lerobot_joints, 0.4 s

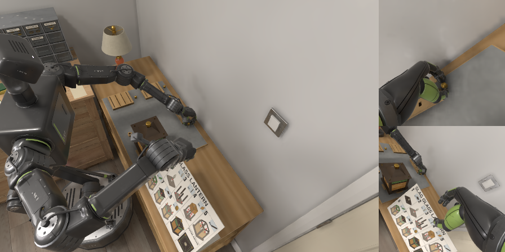R joints 121 55 -99 82 -61 74 159, 523 -262 432, 0 1 -100, 65 76 1, 41, tips 15 19 124, 24 75 126, 6 75 125, -10 41 66, -22 39 59. L joints 75 21 -104 51 51 -48 74, 676 211 27, 0 0 -100, -94 -34 0, 26, tips 15 -27 124, 24 -68 125, 6 -67 125, -10 -40 66, -22 -39 59. Torso joints 429. Base. Camera 443 -654 1130, 17 60 -78, 98 -17 8
{"right_j1.pos": 121.1, "right_j2.pos": 54.7, "right_j3.pos": -98.6, "right_j4.pos": 82.0, "right_j5.pos": -61.0, "right_j6.pos": 74.1, "right_j7.pos": 159.5, "right_grip.pos": 43, "right_thumb_x.pos": 15.0, "right_thumb_y.pos": 18.7, "right_thumb_z.pos": 124.3, "right_index_x.pos": 24.1, "right_index_y.pos": 74.7, "right_index_z.pos": 125.6, "right_middle_x.pos": 6.2, "right_middle_y.pos": 74.8, "right_middle_z.pos": 125.1, "right_ring_x.pos": -9.8, "right_ring_y.pos": 40.7, "right_ring_z.pos": 65.5, "right_little_x.pos": -21.7, "right_little_y.pos": 39.2, "right_little_z.pos": 59.2, "left_j1.pos": 74.6, "left_j2.pos": 20.9, "left_j3.pos": -103.7, "left_j4.pos": 51.1, "left_j5.pos": 51.0, "left_j6.pos": -48.1, "left_j7.pos": 73.7, "left_grip.pos": 27, "left_thumb_x.pos": 15.1, "left_thumb_y.pos": -26.7, "left_thumb_z.pos": 124.1, "left_index_x.pos": 23.6, "left_index_y.pos": -67.7, "left_index_z.pos": 125.4, "left_middle_x.pos": 6.0, "left_middle_y.pos": -67.0, "left_middle_z.pos": 124.9, "left_ring_x.pos": -9.5, "left_ring_y.pos": -40.4, "left_ring_z.pos": 66.5, "left_little_x.pos": -21.6, "left_little_y.pos": -39.3, "left_little_z.pos": 59.2, "t1.pos": 429.0, "forward.pos": 0.0, "left.pos": 0.0, "turn_left.pos": 0.0}

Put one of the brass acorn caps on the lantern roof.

{"right_j1.pos": 121.0, "right_j2.pos": 54.6, "right_j3.pos": -98.6, "right_j4.pos": 81.8, "right_j5.pos": -60.9, "right_j6.pos": 74.1, "right_j7.pos": 159.4, "right_grip.pos": 43, "right_thumb_x.pos": 14.5, "right_thumb_y.pos": 18.9, "right_thumb_z.pos": 124.3, "right_index_x.pos": 24.2, "right_index_y.pos": 75.4, "right_index_z.pos": 125.6, "right_middle_x.pos": 6.1, "right_middle_y.pos": 74.9, "right_middle_z.pos": 125.1, "right_ring_x.pos": -9.8, "right_ring_y.pos": 40.7, "right_ring_z.pos": 65.6, "right_little_x.pos": -21.1, "right_little_y.pos": 39.3, "right_little_z.pos": 58.4, "left_j1.pos": 73.9, "left_j2.pos": 20.2, "left_j3.pos": -103.5, "left_j4.pos": 49.6, "left_j5.pos": 50.9, "left_j6.pos": -47.4, "left_j7.pos": 73.5, "left_grip.pos": 27, "left_thumb_x.pos": 15.1, "left_thumb_y.pos": -26.1, "left_thumb_z.pos": 124.1, "left_index_x.pos": 23.5, "left_index_y.pos": -68.1, "left_index_z.pos": 125.3, "left_middle_x.pos": 6.0, "left_middle_y.pos": -67.1, "left_middle_z.pos": 124.9, "left_ring_x.pos": -9.5, "left_ring_y.pos": -40.4, "left_ring_z.pos": 66.6, "left_little_x.pos": -21.3, "left_little_y.pos": -38.8, "left_little_z.pos": 58.6, "t1.pos": 429.0, "forward.pos": -0.1, "left.pos": 0.2, "turn_left.pos": 0.0}
